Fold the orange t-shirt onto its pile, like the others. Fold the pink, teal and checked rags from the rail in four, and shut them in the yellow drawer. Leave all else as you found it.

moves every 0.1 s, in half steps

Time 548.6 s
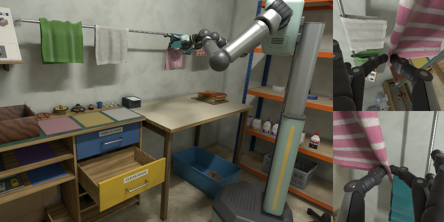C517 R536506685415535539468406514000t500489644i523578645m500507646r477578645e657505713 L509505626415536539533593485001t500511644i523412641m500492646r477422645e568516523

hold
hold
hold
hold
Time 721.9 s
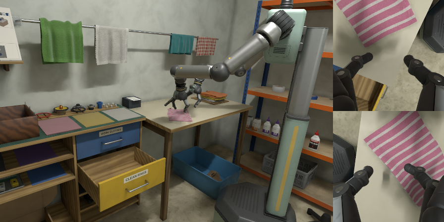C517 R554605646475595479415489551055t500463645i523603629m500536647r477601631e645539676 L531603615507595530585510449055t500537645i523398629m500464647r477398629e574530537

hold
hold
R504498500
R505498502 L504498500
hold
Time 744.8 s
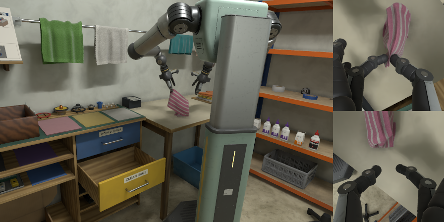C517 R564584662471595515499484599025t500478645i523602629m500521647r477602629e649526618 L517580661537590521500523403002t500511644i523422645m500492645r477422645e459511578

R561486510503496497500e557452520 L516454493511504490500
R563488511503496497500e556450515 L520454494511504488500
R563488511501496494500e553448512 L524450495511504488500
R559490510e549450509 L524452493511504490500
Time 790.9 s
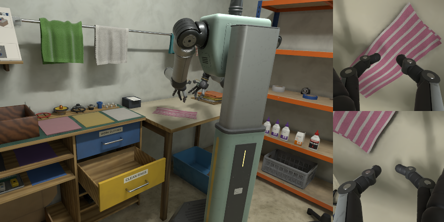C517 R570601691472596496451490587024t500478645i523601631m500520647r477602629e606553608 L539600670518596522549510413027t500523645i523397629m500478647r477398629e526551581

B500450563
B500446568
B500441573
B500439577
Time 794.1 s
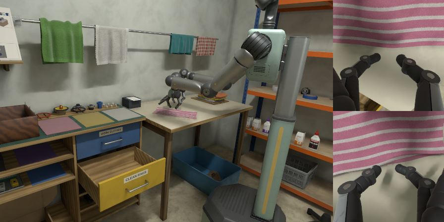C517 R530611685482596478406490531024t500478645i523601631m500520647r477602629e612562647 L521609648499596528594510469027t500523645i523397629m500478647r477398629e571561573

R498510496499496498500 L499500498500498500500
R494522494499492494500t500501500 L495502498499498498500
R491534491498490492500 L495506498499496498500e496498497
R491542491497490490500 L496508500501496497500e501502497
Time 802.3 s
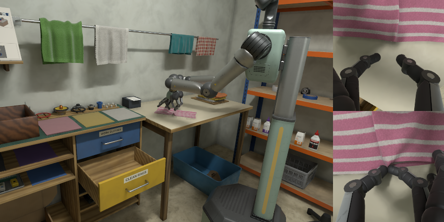C517 R529624689493596474403499523000t500490644i523580644m500506645r477580644e609555661 L519613648502596527596506473027t500523645i523397629m500478647r477398629e571561572

R504486500
R504480500501500502500
R503478501501500502500
R503478501501500502500
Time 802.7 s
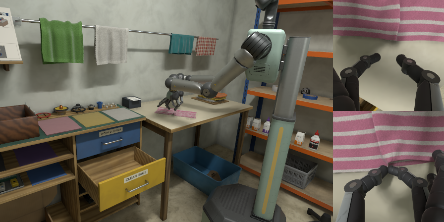C517 R529621690492596474403498523000t500491643i523580644m500505644r477580644e610556659 L519613648502596527596506473027t500523645i523397629m500478647r477398629e571561572

R503476501502500504500t500504499m500495498
R504480500t500498501i500523485m500503502r500522485
R503486501t500501501m500500502
Rt500502501m500499502r500518487
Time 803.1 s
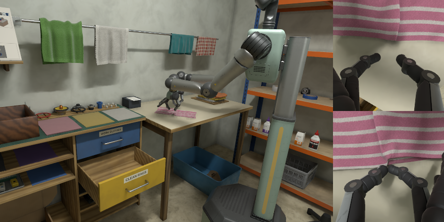C517 R529617690490596475403496523000t500490644i523597634m500507646r477596635e610557657 L519613648502596527596506473027t500523645i523397629m500478647r477398629e571561572

Rt500503501m500497501
Rt500499500m500502500
R504498498498500501500t500496500m500505499 L505498502502500499500t500502500m500499500
R505498497494500501500t500501500m500500499 L510498506505498497500t500501500m500500499
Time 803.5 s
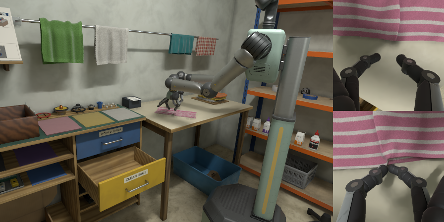C517 R529617690490596475403496523000t500490645i523602629m500508647r477602629e610557657 L519613648502596527596506473028t500523645i523397629m500478647r477398629e571561572

R505498497492498502500t500498500m500502500 L515500510510498497500t500503500m500497500
R505500497490498503500 L518504513512496496500t500501500m500499500
R507502496488498502500t500495500m500505500 L518508513512496496500t500503500m500496500
R506504494488498502500t500498500m500502500 L515510515512496496500t500501500m500499500
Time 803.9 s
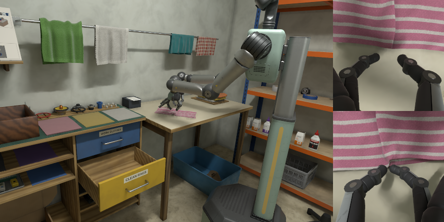C517 R530618690489594467402496522004t500488645i523602629m500510646r477602629e609555658 L523614652504594535597505476032t500525645i523397629m500476647r477398629e573563571

R504504495488500502500t500497500m500503500 L512514514512498496500t500504500m500496500
R503504494489500501500t500499500m500501500 L511514512512498496500t500501500m500499500
R504506491489498501500t500496500m500504500 L509516513511496494500t500504500m500496500
R504510491491498500500t500493500m500507500 L508518511508498493500
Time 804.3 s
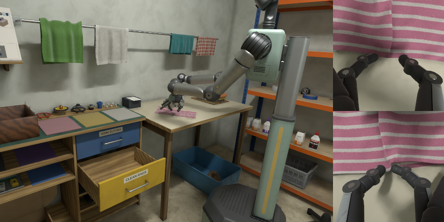C517 R531619689488590459402497521010t500485645i523602629m500513646r477602629e608554660 L525617655506591542598503478037t500528645i523397629m500473647r477398629e574565568

R501518490495500498500t500490500m500510500 L506524511504498495500
R501524490498500496500t500489500m500512500 L504526512501498497500
R501524488t500489500m500511500 L503524510501500497500
R499520489501500497500 L501518506501500497500
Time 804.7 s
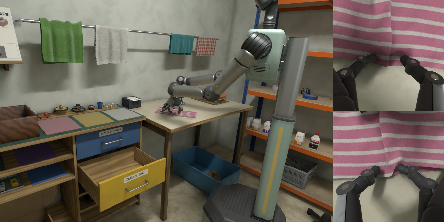C517 R531624687490589456402500521033t500474645i523602629m500525646r477602629e608552663 L526623658509590543598500479042t500530645i523397629m500471647r477398629e573565568

R501512493 L501508502
L502500499
hold
hold
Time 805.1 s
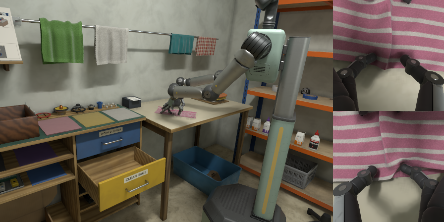C517 R531626686491590457402500521041t500470645i523602629m500529646r477602629e608552664 L526625659510590544598500479042t500531645i523397629m500471647r477398629e573564568

hold
R503500496 L502500499
R502502495 L503502501
R502504495 L503502501
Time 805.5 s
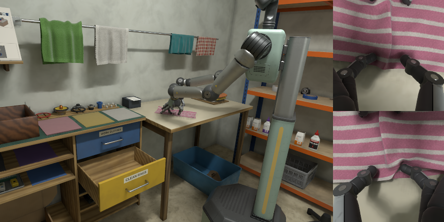C517 R530627686491590457402500521041t500470645i523602629m500529646r477602629e608552664 L526625659510589544598500479042t500531645i523397629m500471646r477398629e572564568

R502504495 L503504501
R503504494 L503506501
R501506493
Rt500499500 L502504499
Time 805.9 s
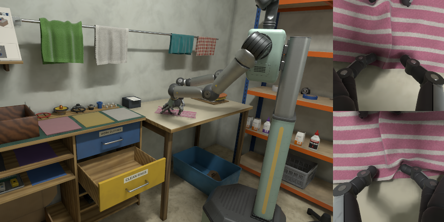C517 R530627686491590457402501521041t500470645i523602629m500529646r477602629e607551665 L526625659509589544598500479042t500530645i523397629m500471646r477398629e572564568

hold
hold
Rt500502500m500499500 Lt500498500m500501501
R503504494t500504499m500494499r500499501 Lt500495499i500501501m500506499r500501501
Rt500510498i500497503m500486497r500496503 Lt500489497i500506505m500515496r500504503
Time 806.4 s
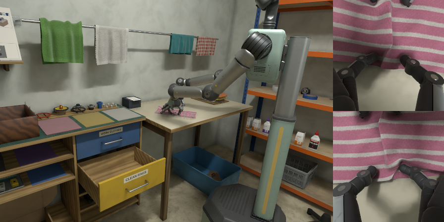C517 R530627686491590457402501521040t500470644i523602629m500527646r477603629e607551665 L526625659510589544598500479040t500530645i523397629m500473646r477398629e572564568

Rt500515496i500493505m500478493r500494505 Lt500484496m500522493r500506505
R502504495t500516497i500493505m500481494r500494505 L502504499t500485496i500506505m500519494r500506505
Ri500494505r500494505 L502504499t500490498i500506505m500510498r500506505
R500502496t500506500i500493505m500498501r500494505 Lt500496500i500506505m500500502r500506505
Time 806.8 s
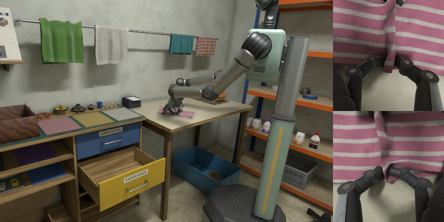C517 R531628685491590457402501521005t500484642i523595635m500506640r477595635e608552664 L526626660510589544598500479005t500515641i523405635m500493641r477405635e572564568

Rt500502501m500503503r500493505 Lt500499502i500507505m500496504r500507505
R503504496t500500502i500493504m500506504 L502504499t500501502m500495503
Rt500499502i500494504m500506504r500497502 Lt500501502i500501501m500496502r500502501
R502506495i500496502 Li500500499m500497502
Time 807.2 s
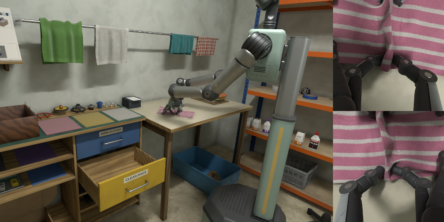C517 R530628686491590457402500521009t500484643i523588640m500511644r477592638e608551664 L526626660509589544598500479009t500515643i523410639m500489644r477408638e572564568

Ri500501500m500503502r500500499 Li500498498m500497502
Ri500503498r500501499 Lt500502501i500497497m500497501r500500499
R502506495t500496502i500508495m500504501r500503498 Lt500504502i500493495m500495502r500497497
Rt500493502i500510493m500508501r500505497 Lt500508502i500491494m500491502r500494496
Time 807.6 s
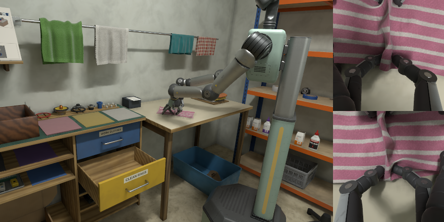C517 R530627686491590457402500521012t500484643i523591638m500514645r477594636e607551665 L526626660509589544598500479011t500515643i523405635m500487645r477407636e572564568

Rt500491502i500512491m500510501r500509493 Lt500510502i500491494m500489502r500490492
R504506495t500491502i500509492m500510501 L504506498t500510502i500494495m500489502
Rt500490502i500506495m500508501 Lt500510502m500490502
Rt500490502m500507501 Lt500509502i500498498m500491502r500498498
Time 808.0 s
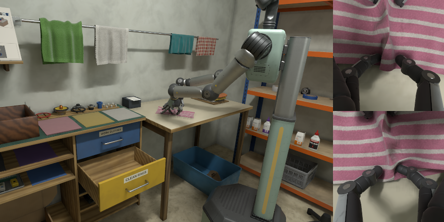C517 R530627686491590457402500521024t500480643i523602629m500522646r477602630e607551665 L526625660509589544598500479025t500522644i523400631m500479646r477402633e572564568

Rt500489502r500501499 Lt500509502i500497497m500492502r500498498
Rt500496502m500500501 Lt500502501i500498498m500499501r500496496
Rt500502500i500499501m500494499 Lt500493498i500499499m500510497r500497498
Rt500508498i500496503m500486496r500498502 L503506496t500487496i500502502m500519493r500501500
Rt500514496i500493506m500479492r500495504 Lt500485495i500505504m500522492r500504503
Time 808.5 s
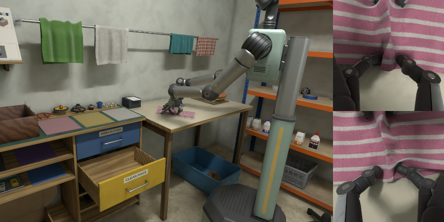C517 R530627686491590457402501521021t500479643i523601630m500518645r477601631e607551665 L526626660510589544598500479017t500520643i523401633m500486644r477402633e572564568

Rt500513496i500494505m500482493r500492506 Lt500488496i500507505r500506505
Rt500511497i500494505m500489496r500493505 L502504499t500492498i500507505m500507498r500507505
Rt500506500i500494505m500497501r500493505 L502504499t500496500i500507505m500502501
Rt500502501i500493505m500501502r500493504 Lt500499501i500507504m500499502r500507504
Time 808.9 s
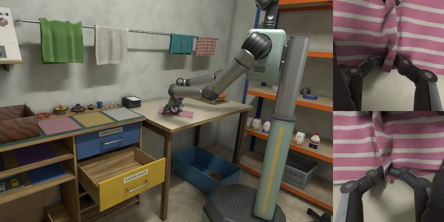C517 R530628686491590457402500521001t500488642i523594636m500506641r477594636e608551665 L526626660509589544598500479004t500514642i523409639m500493642r477407637e572564568

R502504495t500501501m500503503r500493504 Lt500500501i500505503m500497502r500507504
Rt500500501i500498501m500504503r500493504 L502506499t500501502i500501501m500497502r500507504
Ri500504497r500497502 Lr500504503
R503506494498500501500t500498502i500505497m500504502r500500501 Lt500502502i500495496m500496502r500499500
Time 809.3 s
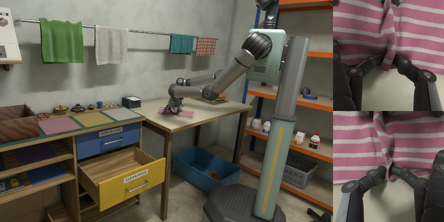C517 R530627686491590457402500521004t500487643i523586642m500509644r477590638e608551665 L526626660509589544598500479006t500514643i523412641m500490644r477410639e572564568

Rt500497502i500511492m500505502r500505497 L504508498500500500500t500503502i500494496m500495502r500493496
R503506494501500502500t500495502i500515488m500505502r500506496 L504506498i500487490m500495502r500491493
R502506495501500502500t500496502i500508493m500503501r500507494 L504506498501500502500t500502502i500486489m500497502r500490492
Rt500498501i500507494m500499500r500509492 L504506498499500503500t500499500i500491492m500504499
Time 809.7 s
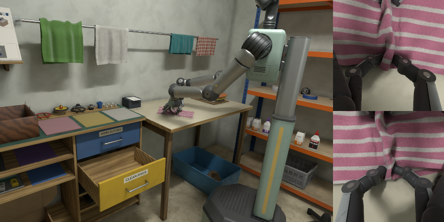C517 R530627686489590457402499521008t500487643i523599632m500513646r477595636e608552664 L526625660508589544598501479009t500514643i523402633m500488645r477403634e572565568

R503506494499500503500t500503500i500501500m500492497r500506495 Lt500494498i500499499m500513495r500498498
Rt500508497i500494504m500484493r500502498 L504508498501500502500t500488495i500505504m500520490r500504503
R503506494499500503500t500511496i500494505m500481491r500497502 L501506497501500502500i500506505m500517492r500507505
Ri500493506r500495504 L500506496499500503500i500506505r500506505
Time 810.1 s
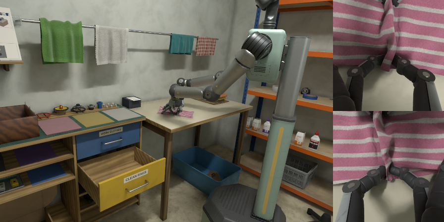C517 R531627685488590457402497521000t500489642i523594636m500507644r477594636e608553663 L526626660507589544598503479002t500512643i523403634m500492644r477404634e573565567

R503506496501500502500t500510496i500496503r500496503 L501506497499500503500i500506505r500507505
R503506496502500504500 Li500507505r500507504
Ri500497502r500498501 L501506497501500502500r500506504
Lr500507504
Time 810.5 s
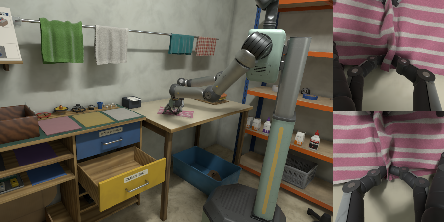C517 R531627685487590458402496521000t500489642i523590639m500507644r477590640e609554662 L526626660506589545598504479002t500512643i523410639m500492644r477412640e573566567

Rr500499501 Li500503502r500507504
Ri500499501r500497502 Li500503502r500505503
Lr500505502
Rr500499501
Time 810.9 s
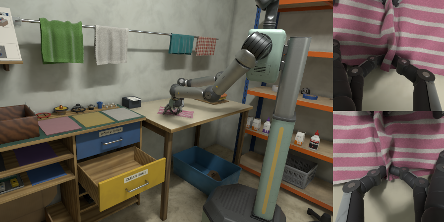C517 R531627685487590458402496521000t500489642i523588641m500507644r477587641e609554662 L526625660505589545598505479002t500512643i523414642m500492644r477416642e573566566

Lr500504502
Ri500501499 Lr500506503
Rr500501499 Lr500506503
L501508497
hold
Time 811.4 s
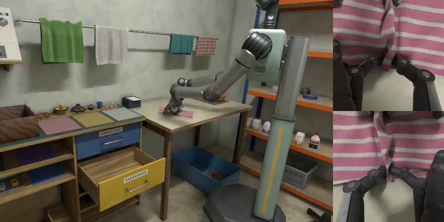C517 R531627685487590458402496521000t500489642i523585643m500507644r477587641e609554662 L526625660505589545598505479002t500512643i523414642m500492644r477417643e573566566

Rr500498501 L503506496
R503498496r500496502 L503500496498500501500
R503490496499500503500 L503494496
R503480496m500485493r500496502 L503484496m500517492
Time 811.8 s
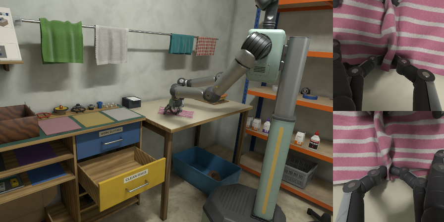C517 R530627685486589458402495521000t500490643i523584643m500507644r477585642e609555661 L526625660505590544598506479002t500512643i523414642m500492644r477420644e574566566

R504472498500500504500t500505499m500491497r500496502 L503474496500500500500m500516493
R504468498t500502500m500496499r500496502 L502470499501500502500t500494498m500511496r500502501
R504472498m500495499 L502472499501500502500t500493498m500511495
R504472498501500502500t500503499r500497501 L502472499501500502500m500512495
